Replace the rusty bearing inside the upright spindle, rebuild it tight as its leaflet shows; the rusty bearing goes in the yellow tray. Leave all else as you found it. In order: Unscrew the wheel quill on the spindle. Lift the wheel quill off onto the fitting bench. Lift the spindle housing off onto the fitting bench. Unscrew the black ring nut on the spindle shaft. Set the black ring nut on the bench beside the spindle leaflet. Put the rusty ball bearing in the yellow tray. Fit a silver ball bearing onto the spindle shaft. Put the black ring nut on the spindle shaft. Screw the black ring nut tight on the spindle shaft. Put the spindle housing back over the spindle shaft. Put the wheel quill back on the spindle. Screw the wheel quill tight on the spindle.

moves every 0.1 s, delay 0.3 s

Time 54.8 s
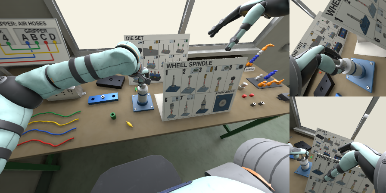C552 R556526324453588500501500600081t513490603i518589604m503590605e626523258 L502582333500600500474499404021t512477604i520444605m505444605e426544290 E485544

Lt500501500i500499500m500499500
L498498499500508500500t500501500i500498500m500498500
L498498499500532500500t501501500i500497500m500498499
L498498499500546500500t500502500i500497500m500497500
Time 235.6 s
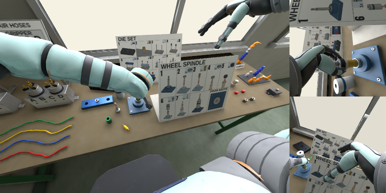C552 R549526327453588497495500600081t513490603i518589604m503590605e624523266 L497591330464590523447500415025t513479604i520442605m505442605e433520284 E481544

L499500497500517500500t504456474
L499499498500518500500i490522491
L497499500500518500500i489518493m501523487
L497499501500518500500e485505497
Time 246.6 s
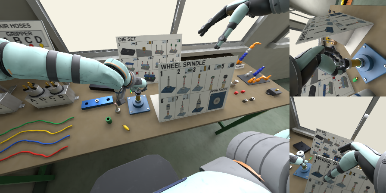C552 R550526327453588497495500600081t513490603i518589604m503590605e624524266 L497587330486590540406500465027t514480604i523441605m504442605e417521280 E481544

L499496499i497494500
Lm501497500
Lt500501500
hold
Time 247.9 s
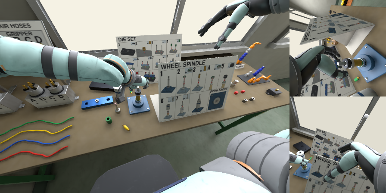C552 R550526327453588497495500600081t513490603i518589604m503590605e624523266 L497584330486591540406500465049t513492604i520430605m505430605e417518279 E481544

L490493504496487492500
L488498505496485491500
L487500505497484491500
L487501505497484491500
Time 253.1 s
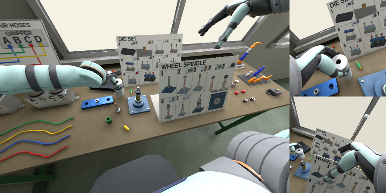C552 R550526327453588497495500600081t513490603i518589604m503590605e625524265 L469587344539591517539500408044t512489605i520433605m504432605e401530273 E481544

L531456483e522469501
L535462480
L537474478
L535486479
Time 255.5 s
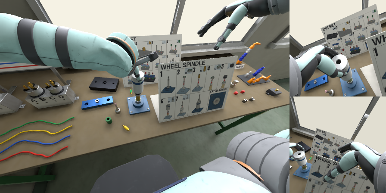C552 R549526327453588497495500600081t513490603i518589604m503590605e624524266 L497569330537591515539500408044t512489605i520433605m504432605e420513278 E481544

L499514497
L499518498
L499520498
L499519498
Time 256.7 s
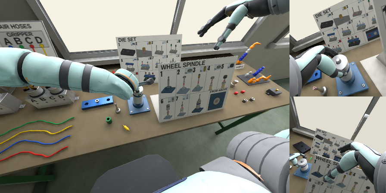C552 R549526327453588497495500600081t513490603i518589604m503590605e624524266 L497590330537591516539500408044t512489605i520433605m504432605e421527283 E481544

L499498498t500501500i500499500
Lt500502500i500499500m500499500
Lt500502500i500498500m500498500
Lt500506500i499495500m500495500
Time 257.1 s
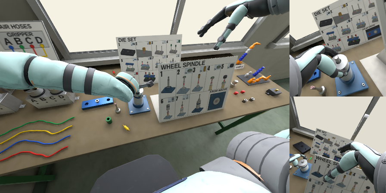C552 R549526327453588497495500600081t513490603i518589604m503590605e624524266 L497592330537591516539500408047t512490605i520431605m504431605e421527283 E481544

Lt500510500i499489500m500489500
Lt500508500i500491500m501491500
Li500496500m501496500
Lt500501500
hold
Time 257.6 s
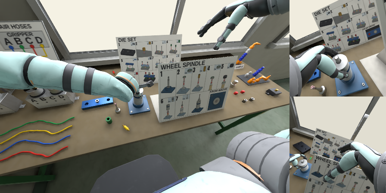C552 R549526327453588497495500600081t513490603i518589604m503590605e624524266 L497591330537591516539500408062t512498605i519424606m505423605e421527283 E481544

Lm500501500
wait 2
L499490499
L499481499
L500475498
L499473498t501498500i500502500m500503500
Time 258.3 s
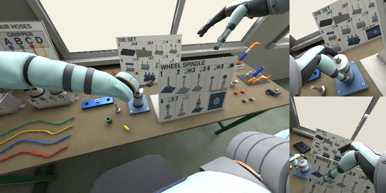C552 R549526327453588497495500600081t513490603i518589604m503590605e624524266 L497591330537591515539499408066t512500605i520422605m505422605e421526283 E481544

L495478497500501502500t501493500i500508500m500508500
L489488494499503505500t500489500i500511500m500512500
L479500489497505508500t500489500i500511500m500512500e489491492
L469510485496506511500t500491500i500504500m500505500
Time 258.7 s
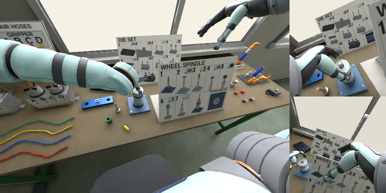C552 R549526327453588497495500600081t513490603i518589604m503590605e624524266 L496581330537592516539500408064t512499605i520423605m505423605e420520281 E481544

L463517483496507514500t500497500i500504500m500504500
L461522482495508515500t500497500
L464524483495507515500m500503499
L470523485496507514500t501488498i500507499m500507498
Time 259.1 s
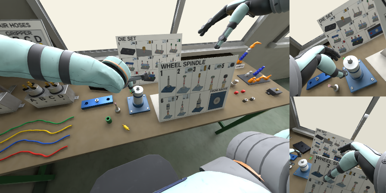C552 R550525327453588497495500600081t513490603i518589604m503590605e624523266 L486582325525596510532501405042t513488605i520433606m505434605e413517276 E481544

L480520489497505510500t500498500i500502500m500501500
L489514494497503507500t500501500i500499500m500498501
L495507497m500496501
hold
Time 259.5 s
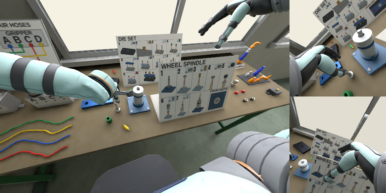C552 R550525327453588497495500600081t513490603i518589604m503590605e625523266 L471593318505600502521501402031t513482604i520438605m505439604e407520275 E481544

hold
hold
hold
hold
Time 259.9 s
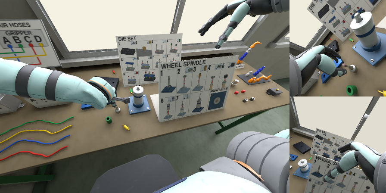C552 R550526327453588497495500600081t513490603i518589604m503590605e624523266 L469596317500600500519500402038t513486605i520436605m505436605e408520275 E481544

hold
L499507499
L499517499
L499524499
L500529499
L500529499
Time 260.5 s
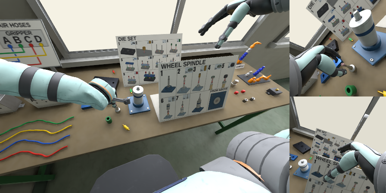C552 R550526327453588497495500600081t513490603i518589604m503590605e624523266 L469600318500600500519500402038t513486605i520436605m505436605e408523276 E481544

L499526499t500496500i500503500m500503500
L499519499t500490500i500508500m500508500
L500512499t500496500i500505500m500504500
L500505499t500493499m500503499
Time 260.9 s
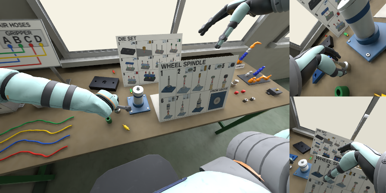C552 R550526327453588497495500600081t513490603i518589604m503590605e624523266 L469613318500600500519500402037t513485605i520436605m505436605e409533279 E481544

L499500499t501488497i500505499m500504498
Lt502480494i499509498m500509497
hold
Li499509498m500509498
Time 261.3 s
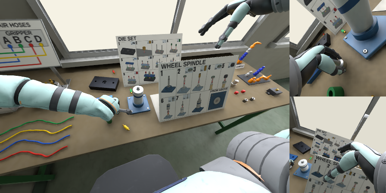C552 R550526327453588497495500600081t513490603i518589604m503590605e624523266 L469617318500600500519500402024t513478604i520441605m505441605e409536280 E481544

Lt501484495
L500497499
L500491499m499508497
L501482499500499501500
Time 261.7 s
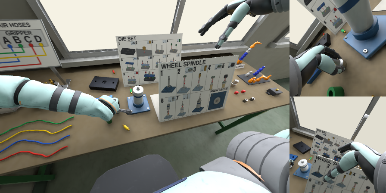C552 R550526327453588497495500600081t513490603i518589604m503590605e624523266 L469617318501600500519500402021t513476604i520443605m506443605e409536280 E481544

L505471501500497500500
L511463504500494500500e513470500
L517457506500492500500
L523453509500490500500
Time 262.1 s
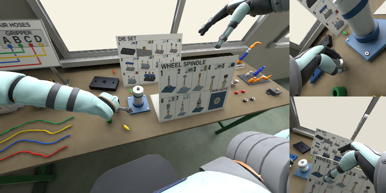C552 R550526327453588497495500600081t513490603i518589604m503590605e625523266 L470610318500600500521500402021t513476604i520443605m505443605e410531279 E481544

L526454511500490500500
L528455511501490500500
L530456512501491500500
L530460512500491500500
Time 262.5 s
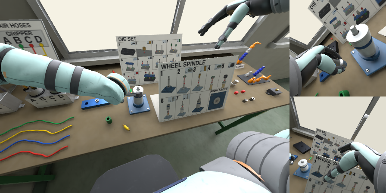C552 R550526327453588497495500600081t513490603i518589604m503590605e624523266 L479591323500600500535500406021t513476604i520443605m505443605e422516280 E481544

L528470511500492500500
L523482509501494500500
L515496506501496499500
L507506502501498499500
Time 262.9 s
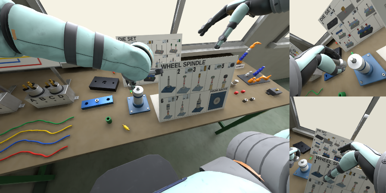C552 R550526327453588497495500600081t513490603i518589604m503590605e624523266 L492575328500600500547500412021t513476604i520443605m505443605e438507279 E481544

L501506500501499500500
hold
hold
hold
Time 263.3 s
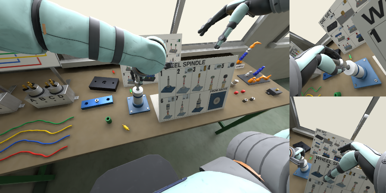C552 R549526327453588497495500600081t513490603i518589604m503590605e624523266 L497576330500600501551500414021t513476604i520443605m505443605e443508279 E481544

hold
hold
hold
L500501498
L500504497
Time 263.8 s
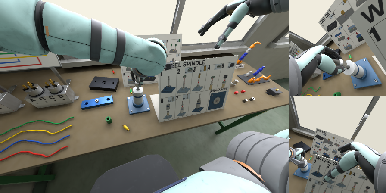C552 R549526327453588497495500600081t513490603i518589604m503590605e624523266 L497576330500600501551501414021t513476604i520443605m505443605e443508280 E481544

L500505497
L500505498
L499505499
L499505499
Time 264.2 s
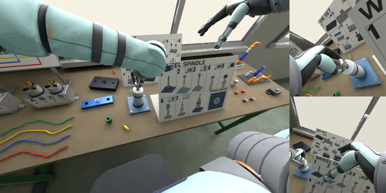C552 R549526327453588497495500600081t513490603i518589604m503590605e624523266 L497578329500600501551500414021t513476604i520443605m505443605e444509280 E481544

L500503498
hold
hold
L499498499500513500500
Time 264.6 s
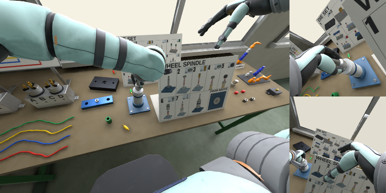C552 R549526327453588497495500600081t513490603i518589604m503590605e624523266 L497581330500600501551501414021t513476604i520443605m505443605e444511281 E481544

L499498500499528500500
L498498500499541500500
L498498500500550500500
L499498500500554500500
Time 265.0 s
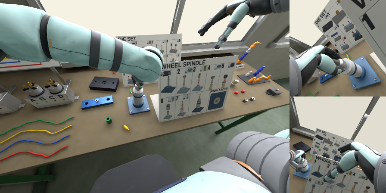C552 R550526327453588497495500600081t513490603i518589604m503590605e624523266 L497581330500600500532500405021t512476604i520443605m505443605e437513282 E481544

L499499500500555499500
L499499500500555499500
L499498500500555499500
L500498500500555499500
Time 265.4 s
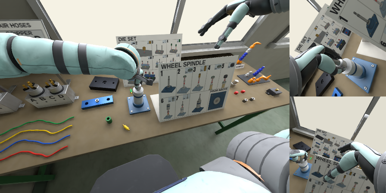C552 R550526327453588497495500600081t513490603i518589604m503590605e625523266 L497581330499600499455499411021t513477604i520444605m505444604e418528282 E481544

L500498500500555499500
L500498499499555499500t499484495m501506498
L500499499499554499500t499488497i499506499m501504499
L501499499500546499500t500496499i500502499m500502499
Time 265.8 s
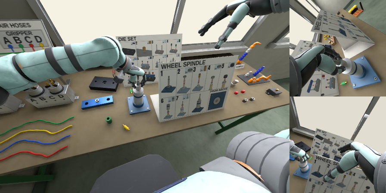C552 R550526327453588497495500600081t513490603i518589604m503590605e625524266 L497581330499600500404499473021t514477604i520443605m505444604e416543283 E481544

L501498498500533500500t500501500i500499500m499500500
L500499498500506500500t500501500m499499500
L500499498500479500500t499502500i500498500m500498500
L499498498500460501500t499502500i500497500m500497500
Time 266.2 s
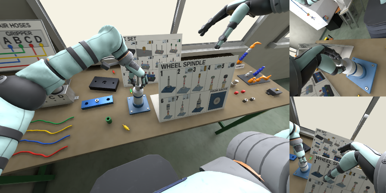C552 R550526327453588497495500600081t513490603i518589604m503590605e624523266 L497581330500600500408500539023t515478604i520443605m505443605e430547287 E481544

L499498498500450500500m500498500
L499498498500446499500
L500498498500445499500t500502500
L501498498500446499500m500499500
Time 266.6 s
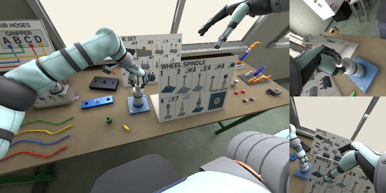C552 R550526327453588497495500600081t513490603i518589604m503590605e625523266 L497581330499600500401499488028t514480604i520440605m505441605e418545284 E481544

L500498498500446500500t499501500
L499498498500445500500m501499501
L500498499501445500500
L500498500501445501500
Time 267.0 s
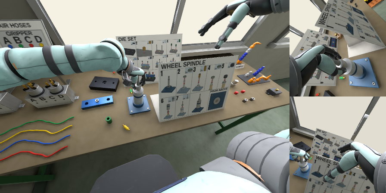C552 R550526327453588497495500600081t513490603i518589604m503590605e625524266 L497581330500600499442499419030t514482604i520439605m505440605e416529281 E481544

L499498499501446501500t500497500i500503500m500503500
L499497499501454501500t500495500i500505500m500506500
L499497499500467501500t500495500i500505500
L499497498500494501500t500499500m500502500
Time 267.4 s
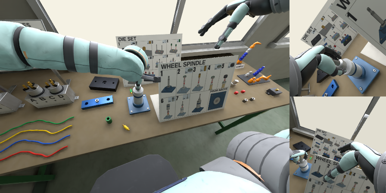C552 R550526327453588497495500600081t513490603i518589604m503590605e624523266 L497581330501600499521499402029t513482604i520440605m505440606e434514282 E481544

L499498498500521501500t501494498i499502499m500503498
L498499499500539501500t502487497i499505499m500506497
L498499499500550500500t502483495i499507498m500508496
L499498498500554500500t500484495
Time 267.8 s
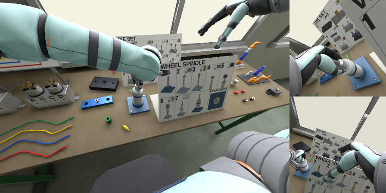C552 R549526327453588497495500600081t513490603i518589604m503590605e624523266 L497581330500600500532499405024t513479605i520444605m505443606e437513281 E481544

L499498499500555500500t500483495i499508498m499509497
L499498499500555499500t499484495
L499498499500555499500
L499498500500555499500
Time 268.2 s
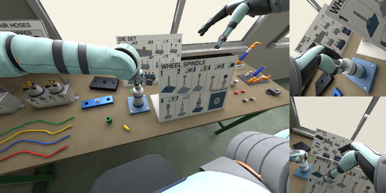C552 R550526327453588497495500600081t513490603i518589604m503590605e625523266 L497581330499600499455499411021t514477604i520444605m505444605e418527282 E481544

L499498500500555499500
L500498499500555499500
L500498499499554499500t499488497i499506498m501506498
L500498499499546499500t499496499i500502499m500502499
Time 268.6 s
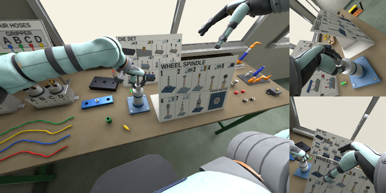C552 R550526327453588497495500600081t513490603i518589604m503590605e624524266 L497581330499600500404499472020t514477604i520444605m504444605e415542283 E481544

L500498499500533499500t500501500i500499500m500499500
L500498498500506500500t500501500i500499500
L500498498500479501500t499502500i500498500m500498500
L499498498500461501500t499502500i500498500m500497500
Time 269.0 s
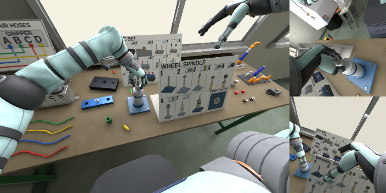C552 R550526327453588497495500600081t513490603i518589604m503590605e624523266 L497581330501600500408501538022t515478604i521443605m505443605e429547287 E481544

L499498498500450500500t500502500i500497500e465485489
L499498498500446499500
L500498498500446499500t500501500m500499500
L501498498500446499500t499501500m500499500
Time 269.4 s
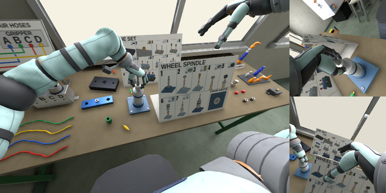C552 R550526327453588497495500600081t513490603i518589604m503590605e625523266 L497581330499600500401499487027t514480604i521441605m505441605e418544284 E481544

L501498498500445499500
L500499498500445500500m501499500
L499498499501445501500t499501500i499500500
L499497500501445501500
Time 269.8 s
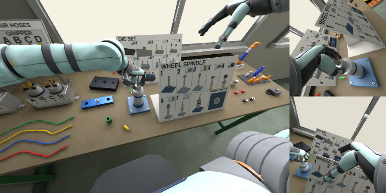C552 R550526327453588497495500600081t513490603i518589604m503590605e625524266 L497581330500600499442499418030t514482604i521439605m505440605e416527281 E481544

L499498500501446501500t499497500i500503500m500503500
L499498499501454501500t499495500i500505500m500505500
L500497498501465501500t500495500i500505500m500505500
L499497499500480501500t500501500i500505500m500505500
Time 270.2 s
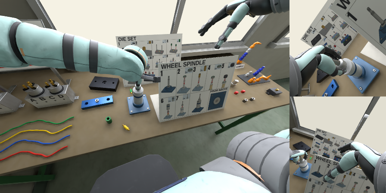C552 R550526327453588497495500600081t513490603i518589604m503590605e624523266 L497581330501600499520499402030t513482604i520440605m506439605e435512281 E481544

L499497499500493501500t501496499i500501499m500502499
Lt501489497i499504498m500505497
Lt501486497i499503499
hold
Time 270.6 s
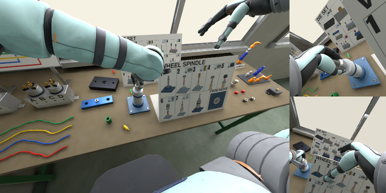C552 R549526327453588497495500600081t513490603i518589604m503590605e624523266 L497581330501600500552499414024t512481605i520444605m506444606e445509280 E481544

Li499504499m499505498
L499498499500507500500
L499498499500520500500
L498498499500535500500t501488497i500506499m500506498
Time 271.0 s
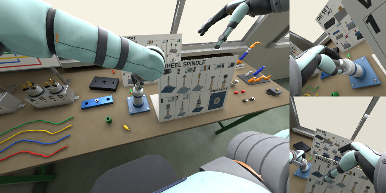C552 R549526327453588497495500600081t513490603i518589604m503590605e624523266 L497581330500600500552500414022t513478604i520444605m506443605e446508280 E481544

L498498499500546500500
L499498499500553500500t500486496m500506498
L499498499500555499500t500484495i499507498m500507498
L499498499500555499500
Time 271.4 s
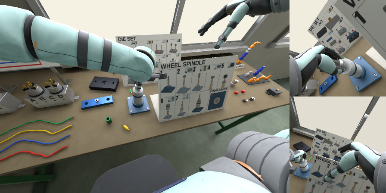C552 R549526327453588497495500600081t513490603i518589604m503590605e624523266 L497581330500600499506499400022t513478604i520444605m505444605e431514281 E481544

L499498499500555499500
L499498500500555499500m500508497
L499498500500555499500
L499498500500555499500
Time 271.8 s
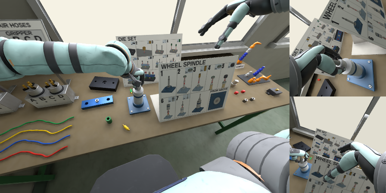C552 R550526327453588497495500600081t513490603i518589604m503590605e625523266 L497581330499600499430499428021t513477604i520444605m505444605e415530281 E481544

L500498499500556499500
L500498499500551499500t499492498i499504499m500504499
L500498499499541499500t499500500i500501500m500501500
Lt500501500i500499500m500499500e524507505
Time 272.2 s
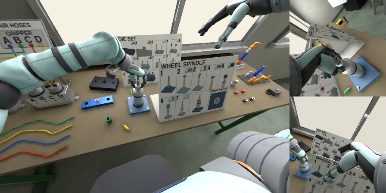C552 R550526327453588497495500600081t513490603i518589604m503590605e624523266 L497581330499600500400499503021t514477604i520444605m506444605e420545285 E481544

L500498498500492500500t499502500i500499500m500498500
L499498498500469500500t499502500i500498500m500498500
L498498498500454500500t499502500i500497500m500497500
L499498498501447500500
